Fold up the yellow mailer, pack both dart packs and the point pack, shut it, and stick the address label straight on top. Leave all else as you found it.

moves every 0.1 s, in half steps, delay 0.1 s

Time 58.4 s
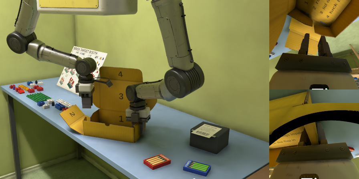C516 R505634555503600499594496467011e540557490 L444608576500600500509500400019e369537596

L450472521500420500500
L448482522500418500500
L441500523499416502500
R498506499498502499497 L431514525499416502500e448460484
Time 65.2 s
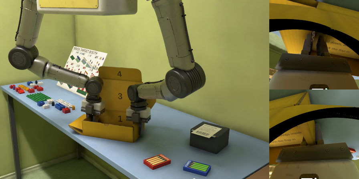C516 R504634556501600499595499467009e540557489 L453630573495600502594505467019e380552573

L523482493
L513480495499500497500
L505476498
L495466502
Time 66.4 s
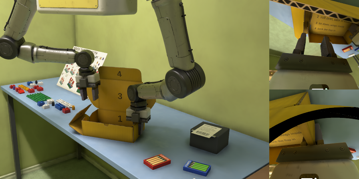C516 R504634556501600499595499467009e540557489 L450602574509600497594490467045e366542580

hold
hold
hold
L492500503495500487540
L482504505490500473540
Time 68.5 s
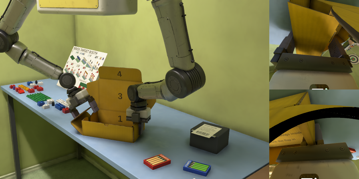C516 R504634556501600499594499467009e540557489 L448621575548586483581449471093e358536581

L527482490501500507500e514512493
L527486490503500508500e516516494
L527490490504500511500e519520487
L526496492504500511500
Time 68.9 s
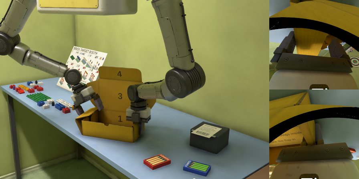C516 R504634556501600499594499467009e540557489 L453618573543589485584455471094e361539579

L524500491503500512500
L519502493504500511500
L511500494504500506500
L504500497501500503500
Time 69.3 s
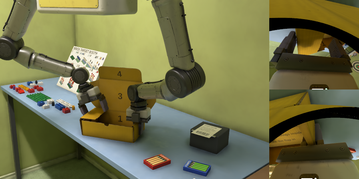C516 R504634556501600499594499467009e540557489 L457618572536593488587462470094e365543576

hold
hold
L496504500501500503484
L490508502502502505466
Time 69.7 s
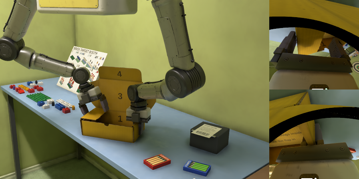C516 R504634556501600499594499467009e540557489 L457618572535593488588463470094e366543576

L488510503503502508500
L488510503505500513460
L490510502506500516462
L495508502505500518500
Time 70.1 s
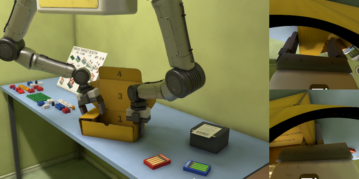C516 R504634556501600499594499467009e540557489 L454620573526596491591473468072e367544576

L497512501506500520500
L504516500506500520490
L502524501506500520490
L500534500507500519490
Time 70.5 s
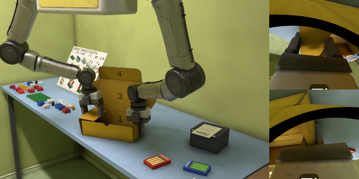C516 R504634556501600499594499467009e540557489 L453623573510599496594490467067e373548574

R503506499499500497500 L497536501507500519500
L495532502506502516490
L489536504506502516490
L488536503505500518490
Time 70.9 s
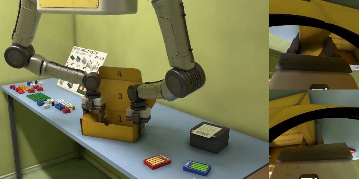C516 R504634556501600499594499467009e540557489 L454628573500600500594500467060e377551572

L485534504507500519490
L487526505507502519490
L489514504506502516484
L492504503503500512479
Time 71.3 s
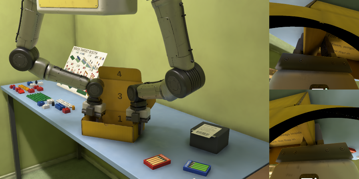C516 R504634556501600499594499467009e540557490 L451634574486599505593514467039e383554571

L492502503502500510500
L493502501502502510490
L496500500504500511490
L493498501503500512490
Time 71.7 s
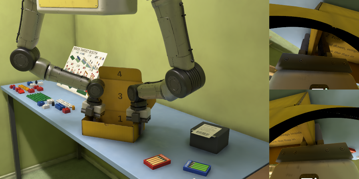C516 R504634556501600499594499467009e540557489 L449633575482598507593520468027e384554571

L492498503503500512500
L490498502504502511500
hold
hold
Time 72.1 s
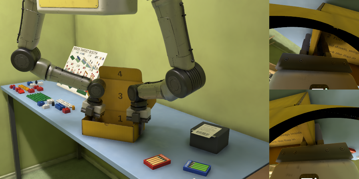C516 R504634556501600500595499467009e540557489 L449633575479597508592523468023e384554571

L496502500501500507500
L496502500501500507493
hold
L497500501
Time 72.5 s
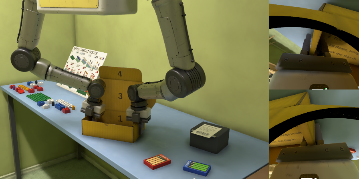C516 R504634556501600499595499467009e540557489 L448633575478597508592523468021e384554571

hold
L498502499502502505508
L498504499501502507500
L498508499
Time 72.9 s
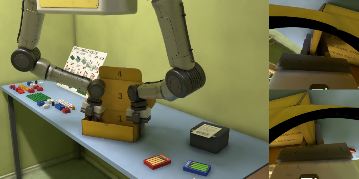C516 R504634556501600499595499467009e540557489 L448633575478597508592524468021e384554571

L498512499501500507500
L500516500
L500522500
L500524500
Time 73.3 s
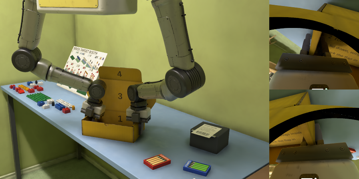C516 R504634556501600499595498467009e540557489 L448634575476597508591525468022e385554570

L500526500
L500528500
L500528500
L500524500e510504507
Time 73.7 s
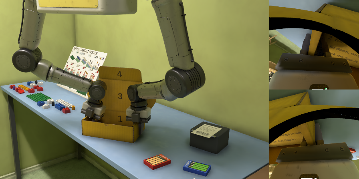C516 R504634556501600499595499467009e540557489 L448635575475596509591527468023e386555570

L500512500
L500504500
hold
hold
R503500499499500497529 L506498496490502473515
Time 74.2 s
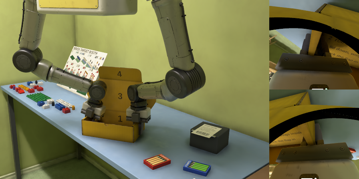C516 R504634556501600499595499467009e540558489 L448635575475596509591527468023e386555571

R501490498 L511486496481500451500
R497456501 L505452498486500463500
R500422500 L504418500496502485525
R507410494501496498500 L496410500499510497500e465474528
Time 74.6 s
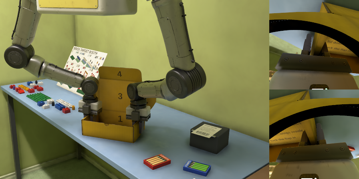C516 R504630555502600499594498467020e541557488 L449630575497600500594503467020e376550573

R510416483500488500540 L481416502500522500500
R523428464497474501540 L457428506500544500500
R538444443497460501535e572464463 L437444508500564500500
R552464423498448499500e585452449 L419454508497580501500
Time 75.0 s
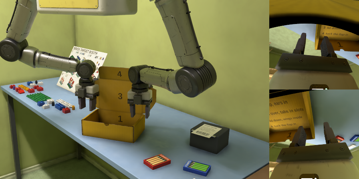C516 R508611550502600499598497481060e553552481 L443610576499600501584501445043e364539584

R560482409498442499500e586444439 L411460511497588501500
R565494404497440501500 L408462512497590501500
R565502403497440501500 L415466511498584499500
R565504403497440501500 L448478507500552500500
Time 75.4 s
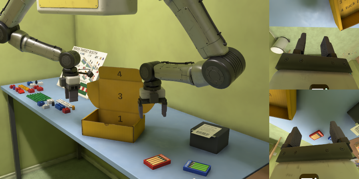C516 R521607530503600499597497524082e571539467 L424601578499600500534500406043e351519598

R565502403497440501500 L481494502500518500500
R570502402497440501500
R566504405499440502500
R565508404499444502500 L500500500
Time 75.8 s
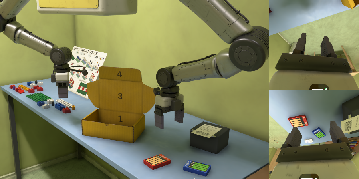C516 R535608509503600499577499564082e583521454 L419599578499600500518500402043e350516599

R564512406497450501500
R563522408498464499500
R557530416500478500500
R534522447500490500500
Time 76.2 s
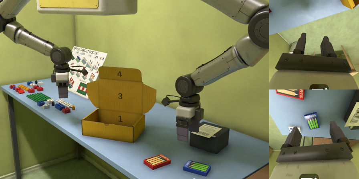C516 R549611489503600499552499585082e587507445 L419599578499600500519500402043e350516599

R510508483
R499502502
hold
hold
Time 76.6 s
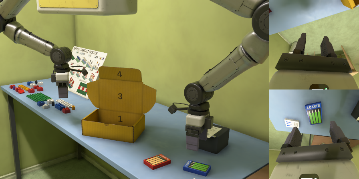C516 R552613485502600499550499587082e587506444 L419599578499600500519500402043e350516599

hold
hold
R499502502
hold
hold
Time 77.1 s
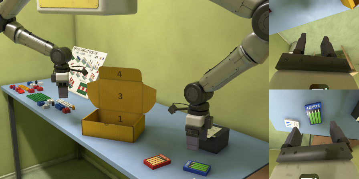C516 R552613485502600499550499587082e587507444 L419599578499600500519500402043e350516599

hold
R503536499
R504572500e488546525
R503588499
R504582500
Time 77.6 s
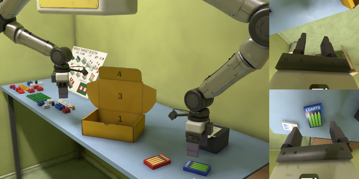C516 R552623485502600499550499587082e584515448 L419599578499600500519500402043e350516599

R503560499
R500534500
R502514501
R501504498
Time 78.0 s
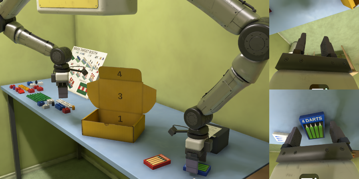C516 R553635485502600499550499587082e581521451 L419599578499600500519500402043e350516599

R500500500
R500500500500500500469
hold
hold
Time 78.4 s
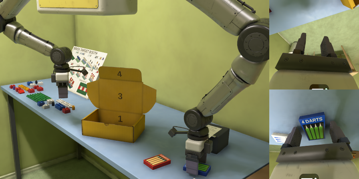C516 R553635485503600499550499587076e581521451 L419599578499600500519500402043e350516599

hold
hold
hold
hold
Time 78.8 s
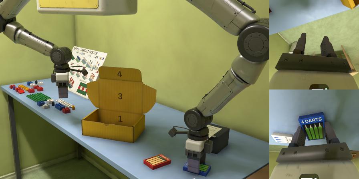C516 R553635485503600499550499587054e581521451 L419599578499600500519500402043e350516599

hold
R500500500500500500495
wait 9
R501498498
hold
R500500500
hold
R500494500
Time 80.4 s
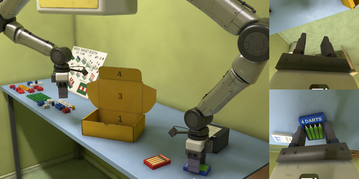C516 R553635485502600499550499587054e581521451 L419599578499600500519500402043e350516599

R500460500
R497424501
R493408506500504500500
R484410515500510500500
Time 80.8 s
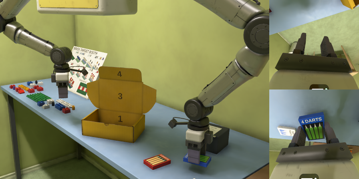C516 R552621485503600499551499586054e585512447 L419599578499600500519500402043e350516599

R469422534500522500500
R456436552500534500500
R439458569502544501500
R429478582502550501500e480564539
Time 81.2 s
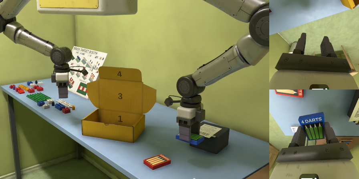C516 R543607496503600499570499572054e585512447 L419599578499600500519500402043e350516599

R424494588500550500500
R425500591501550498500
R423504590503552499500
R423504590503550499500 L500500500
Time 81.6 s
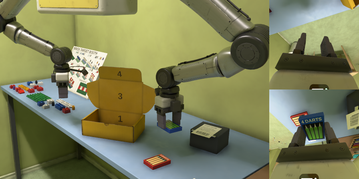C516 R527607515503600499592498540054e576531459 L419599578499600500519500402043e350516599

R425504591502550501500
R425504591502550501500e427574567
R423502590503550499500
R425502591503550499500
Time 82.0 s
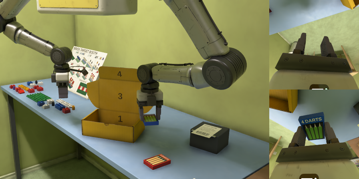C516 R510608535503600499600498503054e560548473 L420599578499600500519500402043e350516599

R424506588500548500500
R426512587500542500500
R428526583503532499500
R436534576503522499500e426520569
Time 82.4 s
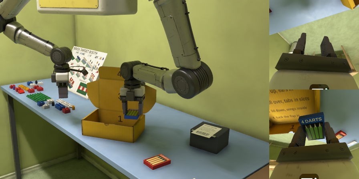C516 R494611554502600499596497472054e539558487 L419599579499600500519500402043e350516599

R461524546
R488508516500502500500
hold
hold
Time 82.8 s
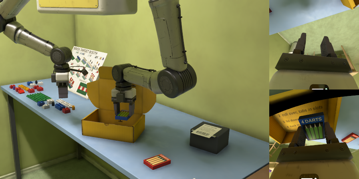C516 R489614559503600499594497467054e534559493 L420599578499600500519500402043e350516599

R504536500501500503500
R505572498503500504500
R504586495
R503580499
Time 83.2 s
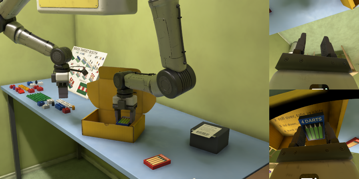C516 R489626559501600500594499467054e532559493 L419599578499600500519500402043e350516599

R502560501
R503534499
R501518498
R501516498500500500510
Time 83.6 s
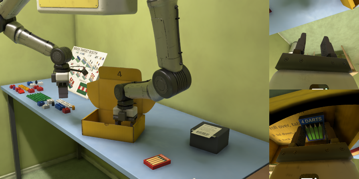C516 R490634559501600500595499467054e529559494 L420599578499600500519500402043e350516599

hold
hold
hold
hold
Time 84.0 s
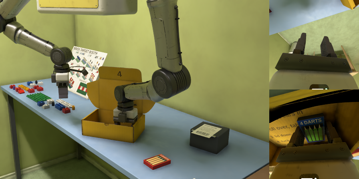C516 R490637559501600499595499467064e529560495 L419599578499600500519500402043e350516599

hold
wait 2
R500458500e519498493
R500418500e528496487
R504406497500502500500e528496482
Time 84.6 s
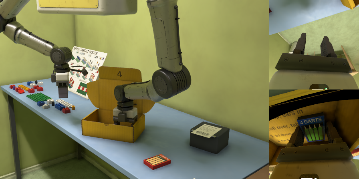C516 R490630559501600500595499467064e532559493 L419599578499600500519500402043e350516599

R503412488500504500517e523496480
R511420468500512500500e524494463
R523434447500520500500
R534456423500526500500
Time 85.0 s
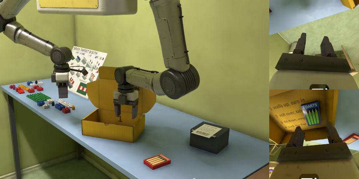C516 R492612555501600500592500461069e538558485 L419599579499600500519500402043e350516599

R542476405499532502500
R547492394499536502500
R548502392500536500500
R548506392498536499500e533456392
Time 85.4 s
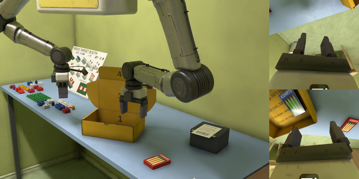C516 R501607534500600500580500440081e544553461 L419599578499600500519500402043e350516599

R548508392498536499500e535448397
R550510393501534498500e535440402
R547516394500530500500
R546526398500522500500
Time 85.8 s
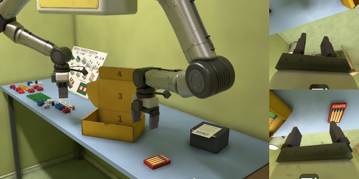C516 R511609511500600500562500422081e551540440 L419599578499600500519500402043e350516599

R542534409500512500500
R526524444500506500500
hold
hold
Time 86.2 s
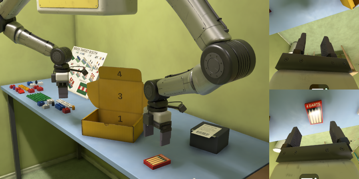C516 R519615495500600500555500416081e555532432 L420599578499600500519500402043e350516599

hold
R500538500
R502574501
R499588502
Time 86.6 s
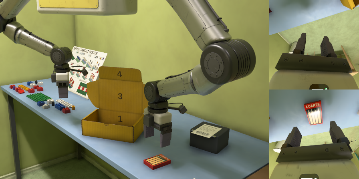C516 R519620496500600500555500416081e552535434 L420599578499600500519500402043e350516599

R499582502e478532529
R500562500
R502534501
R501514498
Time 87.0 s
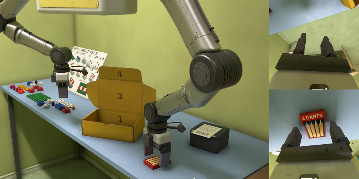C516 R519636496500600500555500416081e548540438 L419599579499600500519500402043e350516599

hold
hold
R500500500500498500469
hold
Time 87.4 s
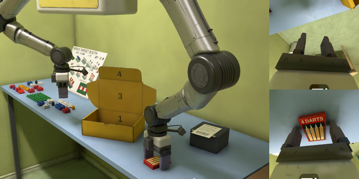C516 R519637496500600500555500417081e548540439 L419599578499600500519500402043e350516599

hold
hold
hold
hold
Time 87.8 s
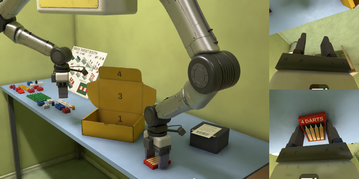C516 R519637496500600500556500417060e548540439 L419599578499600500519500402043e350516599

hold
hold
R500500500500500500495
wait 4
R500458500
R497414501
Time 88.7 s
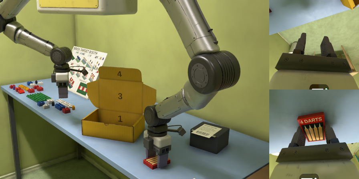C516 R519636496500600500556500417054e549539437 L419599579499600500519500402043e350516599

R495400506498498499500
R487406518498494499500
R470420541500488500500e507506512
R454436560500480500500e491532538
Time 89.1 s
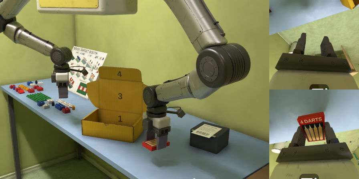C516 R516615499500600500558500419054e553535435 L419599578499600500519500402043e350516599

R440460582500476500500e468558560
R430480593500474500500e453570577
R426494596500474500500e447570590
R426498598500472500500e444562600
